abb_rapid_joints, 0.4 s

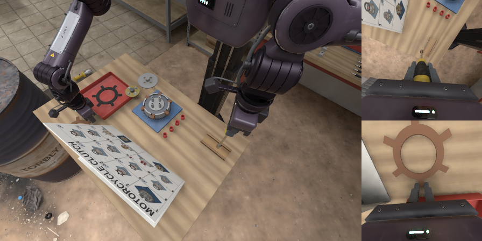R joints 70 26 -101 42 -63 2 -71, 586 -284 852, 1 0 -100, 0 -100 0, 13. L joints 135 61 -126 133 -80 18 87, 359 247 1142, -1 1 -100, -94 -34 0, 29. Torso joints 863. Base. Camera 611 255 1539, -38 -28 -88, -65 76 4
T_ROB_R: MoveAbsJ [69.9,26.3,-100.7,42.5,-62.9,1.7,-71.4], vmax, fine, tool0;
T_ROB_R: g_MoveTo 13.1;
T_ROB_L: MoveAbsJ [134.7,60.9,-125.9,132.8,-80.0,17.8,86.5], vmax, fine, tool0;
T_ROB_L: g_MoveTo 29.1;
Set_torso [862.5];
Set_base [0.0,0.0,0.0];

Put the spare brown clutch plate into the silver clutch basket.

T_ROB_R: MoveAbsJ [75.4,31.5,-101.1,52.9,-67.1,0.9,-67.0], vmax, fine, tool0;
T_ROB_R: g_MoveTo 0.1;
T_ROB_L: MoveAbsJ [135.1,61.0,-125.8,133.0,-80.3,18.1,86.6], vmax, fine, tool0;
T_ROB_L: g_MoveTo 0.2;
Set_torso [860.9];
Set_base [0.0,0.1,0.0];
